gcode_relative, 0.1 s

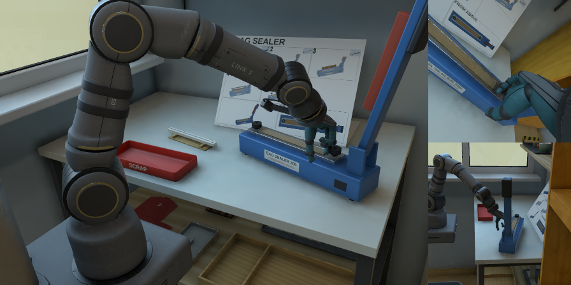R 448 -267 89, 1 0 -100, 92 -38 1, 24, tips 12 13 105, 14 62 105, 6 36 62. Base. Camera -280 -479 484, 75 50 -43, 53 -85 -7

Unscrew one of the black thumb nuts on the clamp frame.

G91 G1 X4.7 Y-7.0 Z-0.2 A0.0 B0.0 C0.0 S24.5
